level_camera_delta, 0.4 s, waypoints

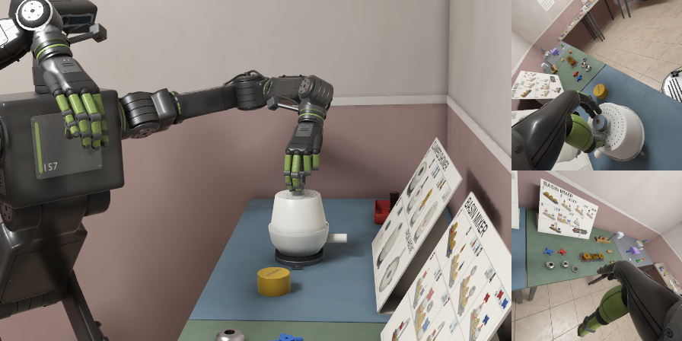R -298 210 1265, 0 100 0, 63 0 -78, 96, tips 15 -12 123, 21 106 124, 4 106 125, -13 107 122, -28 104 102. L 83 405 1683, 0 100 2, 35 -1 94, 36, tips 14 -21 125, 24 -72 125, 6 -72 125, -10 -41 65, -21 -39 59. Base. Camera 586, -1 22 98, 100 4 0

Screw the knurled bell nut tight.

R500501499500500500500 L498499499499413499501t499500499i500500500m500500500r500501501l500500500 B500500500
